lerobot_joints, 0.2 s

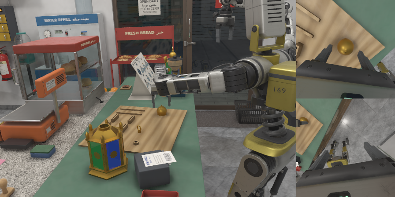R joints 154 37 -126 89 -43 101 -139, 388 -217 416, 0 0 -100, 0 -100 0, 110. L joints 77 21 -77 64 -105 92 7, 556 131 69, 0 0 -100, -57 -82 0, 80. Torso joints 463. Base. Camera -445 1040 603, 73 -59 -34, -64 -76 -5
{"right_j1.pos": 154.2, "right_j2.pos": 37.3, "right_j3.pos": -125.6, "right_j4.pos": 89.5, "right_j5.pos": -43.2, "right_j6.pos": 101.3, "right_j7.pos": -139.1, "right_grip.pos": 100, "left_j1.pos": 76.7, "left_j2.pos": 20.6, "left_j3.pos": -77.3, "left_j4.pos": 64.0, "left_j5.pos": -104.6, "left_j6.pos": 91.5, "left_j7.pos": 7.1, "left_grip.pos": 73, "t1.pos": 462.7, "forward.pos": 0.0, "left.pos": 0.0, "turn_left.pos": 0.0}

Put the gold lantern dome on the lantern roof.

{"right_j1.pos": 154.2, "right_j2.pos": 37.3, "right_j3.pos": -125.6, "right_j4.pos": 89.5, "right_j5.pos": -43.2, "right_j6.pos": 101.3, "right_j7.pos": -139.1, "right_grip.pos": 100, "left_j1.pos": 74.7, "left_j2.pos": 20.2, "left_j3.pos": -78.1, "left_j4.pos": 62.8, "left_j5.pos": -105.6, "left_j6.pos": 89.1, "left_j7.pos": 6.6, "left_grip.pos": 73, "t1.pos": 462.7, "forward.pos": 0.0, "left.pos": 0.0, "turn_left.pos": 0.0}
